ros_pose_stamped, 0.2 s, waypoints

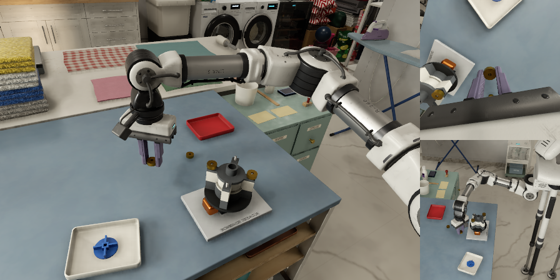R 678 351 147, -1 -1 -100, 62 79 -2, 23. Base. Camera 189 476 582, 70 -40 -60, -45 -89 7
pose: {position: {x: 0.6781, y: 0.3505, z: 0.1470}, orientation: {x: -0.328, y: -0.945, z: 0.007, w: 0.004}}
gripper: {position: 0.0230}
base: {forward: 0.0000, left: 0.0000, turn_left: 0.000}

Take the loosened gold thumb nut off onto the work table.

pose: {position: {x: 0.7051, y: 0.3778, z: 0.1074}, orientation: {x: -0.521, y: -0.854, z: 0.004, w: 0.000}}
gripper: {position: 0.0000}
base: {forward: -0.0001, left: 0.0001, turn_left: 0.000}
